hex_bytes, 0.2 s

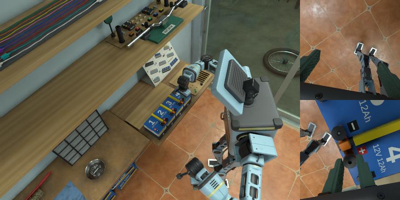R 89 1336 1002, 0 100 -1, -66 1 75, 24. L 80 1244 341, 0 100 0, -5 0 100, 104. Base. Camera 1474, -11 79 60, 99 14 0

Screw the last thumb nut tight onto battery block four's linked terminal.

8047FE860800800800FFB8008008008008008000E2800800800
